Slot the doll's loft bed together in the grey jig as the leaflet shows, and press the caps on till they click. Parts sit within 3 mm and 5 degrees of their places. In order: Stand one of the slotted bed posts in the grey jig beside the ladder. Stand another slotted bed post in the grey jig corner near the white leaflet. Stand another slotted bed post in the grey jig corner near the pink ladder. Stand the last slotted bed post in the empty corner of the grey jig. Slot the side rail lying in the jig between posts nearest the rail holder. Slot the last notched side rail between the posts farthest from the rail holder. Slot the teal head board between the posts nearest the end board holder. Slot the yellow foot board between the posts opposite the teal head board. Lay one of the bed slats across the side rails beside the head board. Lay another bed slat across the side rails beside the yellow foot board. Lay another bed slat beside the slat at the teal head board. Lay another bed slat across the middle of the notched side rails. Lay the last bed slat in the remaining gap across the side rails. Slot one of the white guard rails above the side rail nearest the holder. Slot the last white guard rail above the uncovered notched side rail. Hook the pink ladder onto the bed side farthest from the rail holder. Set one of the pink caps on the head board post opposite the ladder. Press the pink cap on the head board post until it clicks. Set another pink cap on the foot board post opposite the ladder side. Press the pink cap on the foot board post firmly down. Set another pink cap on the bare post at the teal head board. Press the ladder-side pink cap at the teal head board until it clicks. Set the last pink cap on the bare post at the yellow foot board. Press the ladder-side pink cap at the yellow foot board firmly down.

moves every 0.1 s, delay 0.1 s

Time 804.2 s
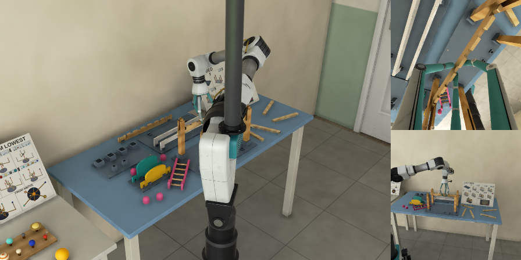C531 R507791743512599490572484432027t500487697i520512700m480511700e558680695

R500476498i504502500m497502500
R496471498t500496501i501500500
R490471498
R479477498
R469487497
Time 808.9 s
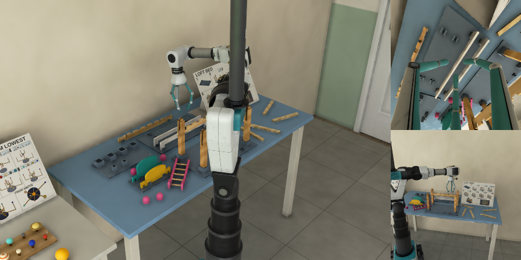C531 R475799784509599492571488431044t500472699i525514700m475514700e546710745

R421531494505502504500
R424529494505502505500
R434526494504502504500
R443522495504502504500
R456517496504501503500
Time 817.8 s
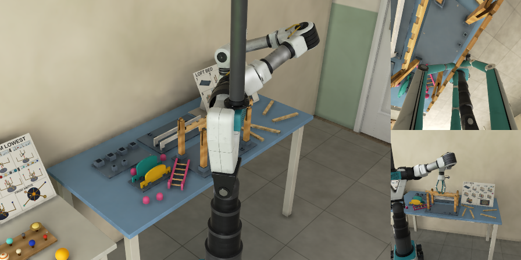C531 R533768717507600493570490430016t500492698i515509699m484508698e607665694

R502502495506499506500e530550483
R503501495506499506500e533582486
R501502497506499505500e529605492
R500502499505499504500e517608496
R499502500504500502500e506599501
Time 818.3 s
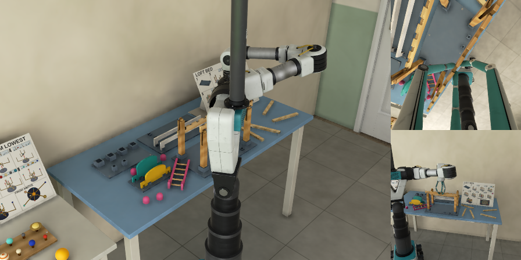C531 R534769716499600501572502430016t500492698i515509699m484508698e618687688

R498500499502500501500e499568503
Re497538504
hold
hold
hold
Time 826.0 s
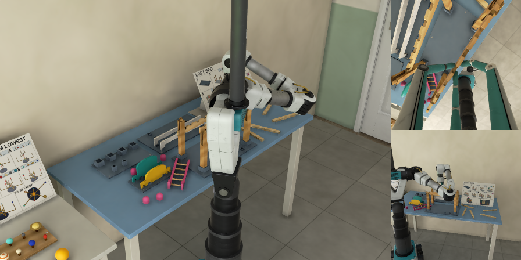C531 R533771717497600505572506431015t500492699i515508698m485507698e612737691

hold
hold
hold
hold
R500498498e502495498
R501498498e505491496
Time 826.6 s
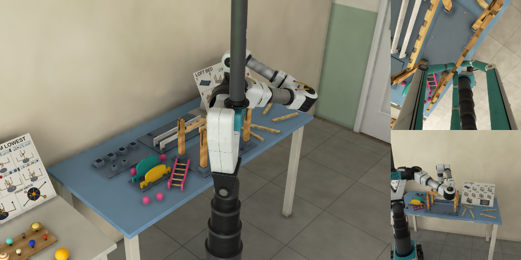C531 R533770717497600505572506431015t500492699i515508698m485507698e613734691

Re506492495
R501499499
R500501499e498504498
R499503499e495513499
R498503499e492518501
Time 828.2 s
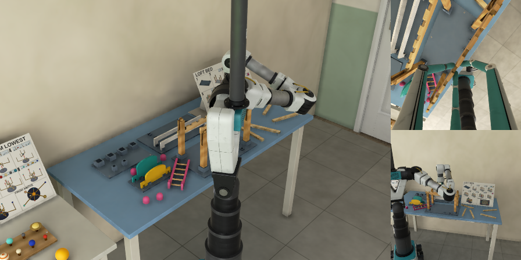C531 R534771717497600505573506431015t500492699i515508698m485507698e613737690

R499501499e497509499
R498500499e489525502
Re490523502
hold
R499499499
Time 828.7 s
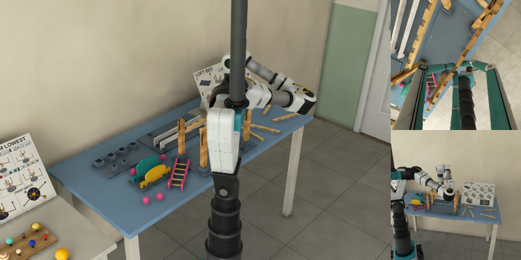C531 R534772717497600505573506431015t500492699i515508698m485508698e612738690

hold
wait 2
R499498499e504493498
Re505489498
Re506487498
R498500499e511475497
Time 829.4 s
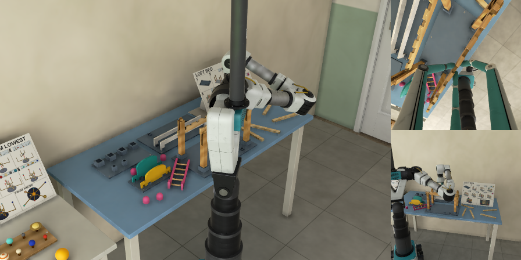C531 R534771717497600505573505431015t500492699i515508698m485508698e612738690

R497502499e518452495
R497503499e519444494
Re513458495
hold
R499499499500501501500
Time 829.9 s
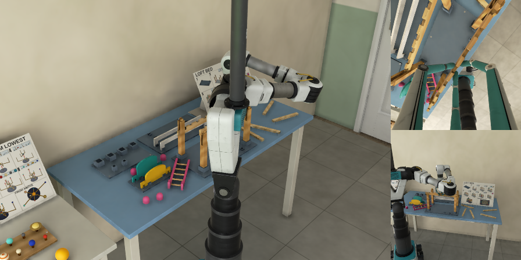C531 R533773717498600505573505431015t500492699i515508698m485508698e618721689

hold
hold
hold
hold
R499498499e500495500
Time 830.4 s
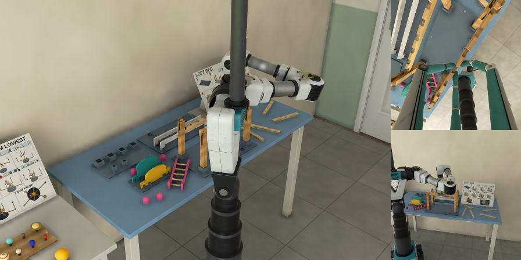C531 R533773717497600505572506431015t500492699i515508698m484508698e618720688

R499496499e501490500
R499492499e503483502
R499489499e502482502
R499489499e501486502
R499490499
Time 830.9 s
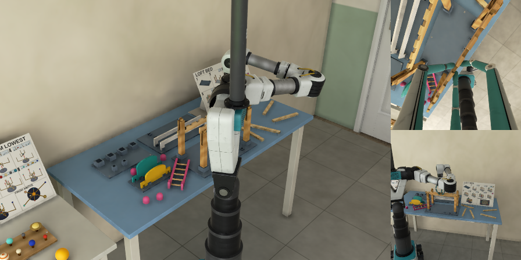C531 R533770717497600505572506431015t500492699i515508698m484508698e619715689

R499493499
hold
hold
hold
hold
Re497513502
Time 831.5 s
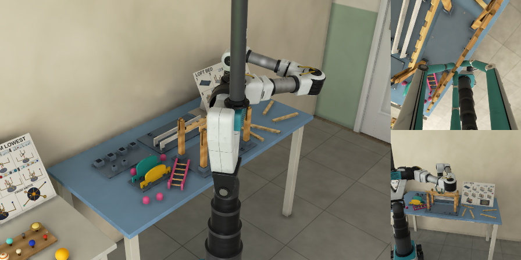C531 R533768717497600505572506431015t500492699i515508698m484508698e619713689

Re494526504
Re490537506
Re489539506
Re488538506
Re487535506
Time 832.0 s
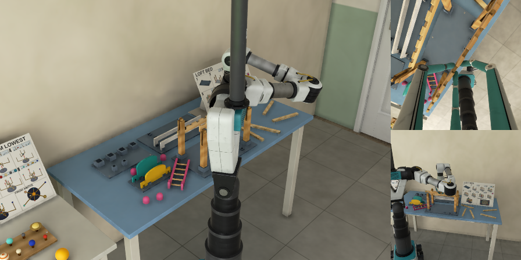C531 R533768717497600505572506431015t500492699i515508698m484508698e617723690

R500501499
R500502500e496517499
R501504499e495519497
R501503499500499500500e493523497
R500502499e495520497
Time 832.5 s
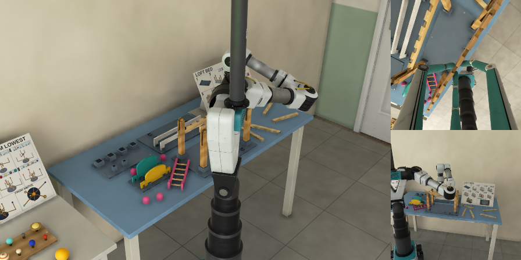C531 R534770717497600505572506431015t500492699i515508698m484508698e614734691

hold
hold
R499499499
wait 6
R498499499
hold
hold
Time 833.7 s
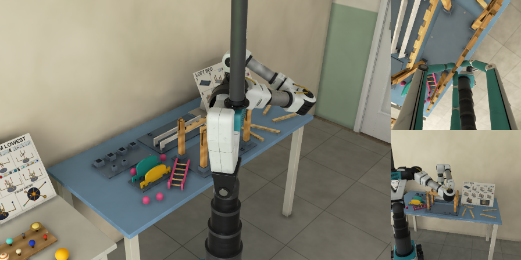C531 R534770717497600505573506431015t500492699i515508698m484508698e612738691

R499499499
hold
hold
hold
hold
R499499498
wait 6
R498500499500501500500e507489497
R498502499e514465495
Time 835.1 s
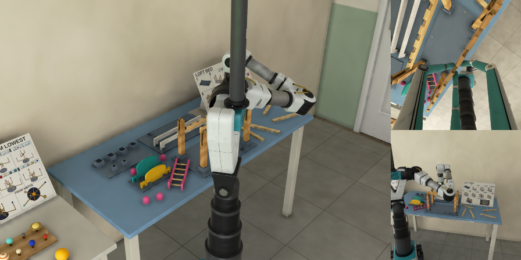C531 R534770716497600505573506431015t500492699i515508698m484508698e612738691

R498503499e517455494
Re512467495
R498500499
hold
hold
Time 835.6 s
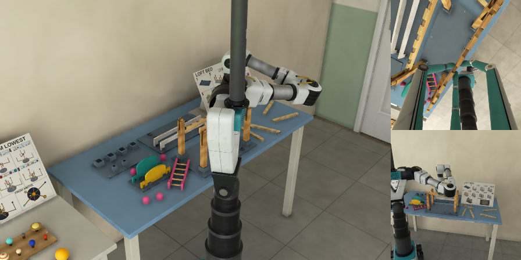C531 R533771716497600505572506431016t500492699i515508698m484508698e617726689

hold
R499497499e501493500
R499495499e504487499
R499491499e505482500
R499488499e502481502
R499487499e502481502
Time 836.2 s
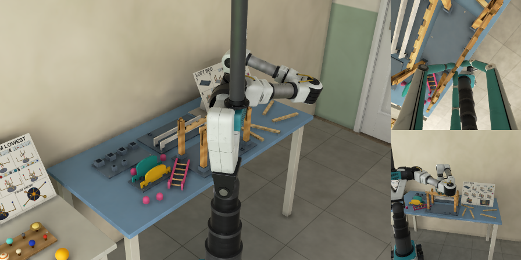C531 R533770716497600505572506431016t500492699i515508698m484508698e618723689

R499488499e502483501
Re503482500
R499495499e503483499
Re502487499
hold
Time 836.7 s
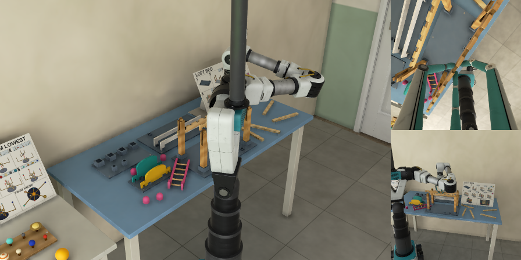C531 R533767716497600505572506431016t500492699i515508698m484508698e619716690

hold
hold
R498498499
hold
R496498499 B498500500
R495499499 B496499500
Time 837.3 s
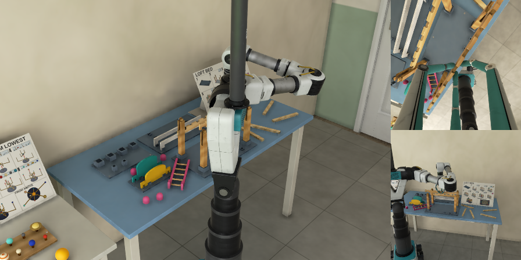C531 R533766716497600505572506431016t500492699i515508698m484508698e619714690

R494499499 B495499500
R493499500 B495499500
R491499500 B494498500
R489499499 B492498500
R488499499 B491498500
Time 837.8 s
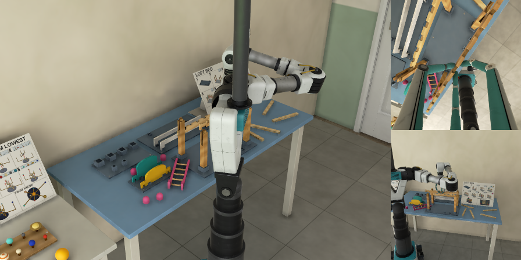C531 R533766716497600505572506431016t500492699i515508698m484508698e620713692

R487499499 B490498500
R485499499 B490498499
R484499500 B489498499
R483499500 B488497500
R482498500e487501521 B487497500
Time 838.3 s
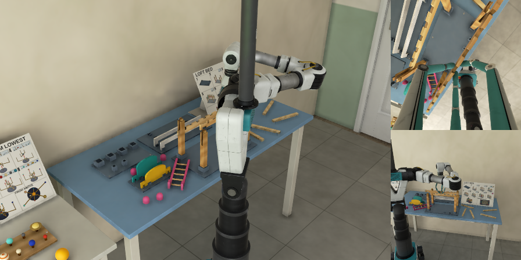C531 R534766716497600505572506431016t500492699i515508698m484508698e622711699

R482499500 B486497500
R481499500 B486497500
R480499499 B485497500
R478499499 B485497499
R478498499 B484497499
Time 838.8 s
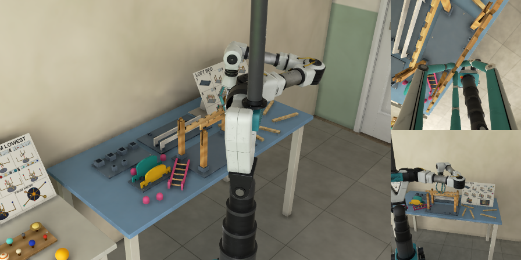C531 R534766717497600505572506431016t500492699i515508698m484508698e623710708

R478498499 B484496500
R478499500 B483496500
R477499500e480499521 B483496500
R477499500 B483497500
R476498499 B483496499
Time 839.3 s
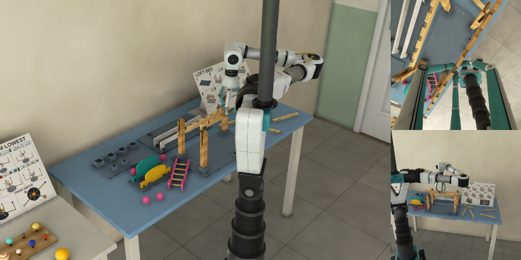C531 R534766717497600505572506431016t500492699i515508698m484508698e624708717

R476498499500499500500 B483496499
R477499499 B483496500
R477499500 B483497500
R477499499 B483497500
R478499499 B484496500
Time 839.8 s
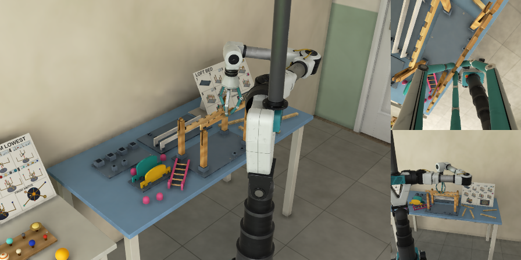C531 R534766716497600505572505431016t500492699i515508698m484508698e623706726

R478499499 B484496499
R479499500 B484496499
R480499500 B485497500
R480498499 B486497500
R480498499 B486497500
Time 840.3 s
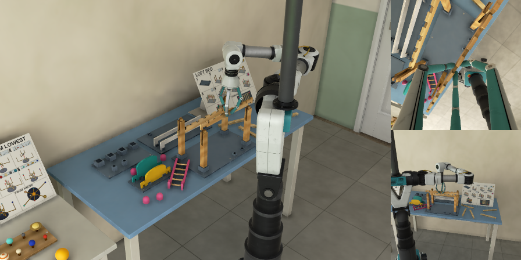C531 R534766717497600505572505431016t500492699i515508698m484508698e622705732

R481498499 B486497500
R484499499 B487497500
R485499499 B488498499
R485499499 B489498499
R486498499 B490498500
